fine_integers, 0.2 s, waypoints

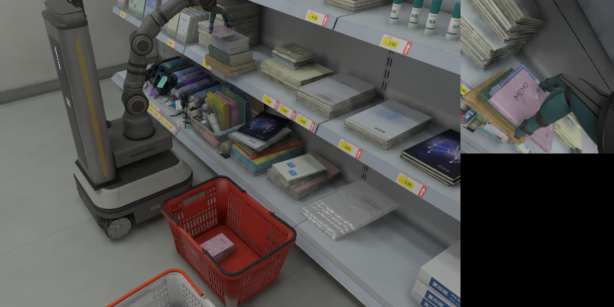R 461 -78 796, 2 -5 -100, 100 -1 2, 81, tips 12 -9 104, 18 88 104, 3 88 105. Base. Camera -556 -1598 1378, 48 68 -56, 82 -58 0
46080,-7789,79619,22053,21739,-350,8060,1227,-870,10371,1773,8821,10428,345,8777,10539,0,0,0

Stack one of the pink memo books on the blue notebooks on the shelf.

49135,-7822,78562,22029,21721,-304,6915,1298,1631,10670,1667,7221,10813,353,7679,10621,7,-2,0
